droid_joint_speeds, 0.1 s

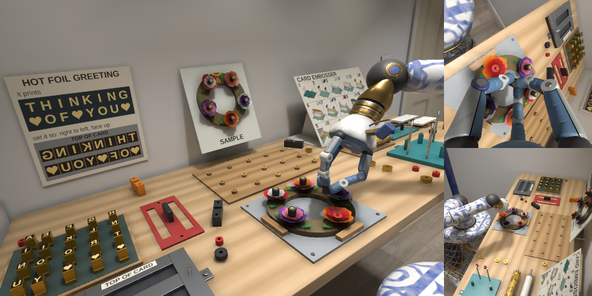R joints 88 72 110 131 -34 63 11, 353 62 95, 2 66 -75, 87 36 34, 8, tips 0 -16 146, 3 2 140, -14 8 146. Torso joints 426. Base. Camera 54 457 344, 83 -45 -32, -50 -86 -9

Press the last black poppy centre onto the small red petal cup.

[0.02, 0.01, -0.03, 0.04, -0.02, -0.02, -0.01, 1.00, 0.000, 0.000, 0.000, 0.000, 0.000, 0.000, 0.000, 0.000, 0.000, 0.001, 0.000, 0.000, 0.00]
